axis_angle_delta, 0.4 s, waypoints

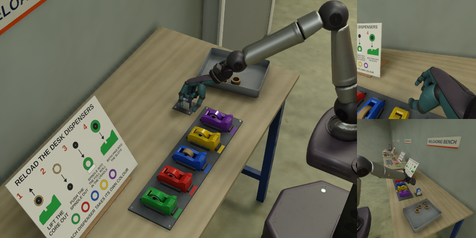R 572 277 115, 0 62 -79, 100 0 1, 22, tips 15 21 124, 15 73 125, 6 44 74, -10 40 66, -22 40 59. Base. Camera -68 1479 1440, 34 -61 -72, -87 -49 0

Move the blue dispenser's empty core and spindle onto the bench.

position: -7.2 13.5 -1.2; rotation: -1.00 -0.05 -0.04 19.0; gripper: 2.4; thumb: 0.0 -0.2 0.0; index: -0.1 0.2 0.0; middle: 0.0 0.0 0.1; ring: 0.0 0.0 0.0; little: 0.0 0.0 0.0
base: 0.0 0.0 0.0
